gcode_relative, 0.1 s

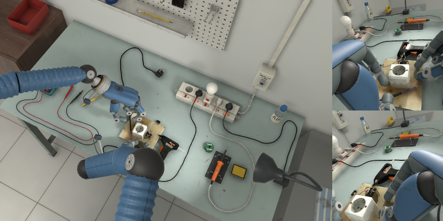R 672 -31 792, 71 16 -69, 17 -98 -5, 7, tips 27 51 198, 29 98 200, 11 70 120, -18 65 107. L 753 72 803, -25 -22 -94, -53 85 -6, 7, tips 29 -52 176, 32 -100 178, 11 -70 119, -19 -64 106. Camera 225 -335 2181, 43 18 -89, 44 -90 3

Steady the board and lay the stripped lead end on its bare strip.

T1 G91 G1 X0.0 Y0.0 Z0.0 A0.0 B0.0 C0.0 S9.0
T2 G91 G1 X2.1 Y7.8 Z7.8 A-1.5 B0.8 C2.9 S6.5
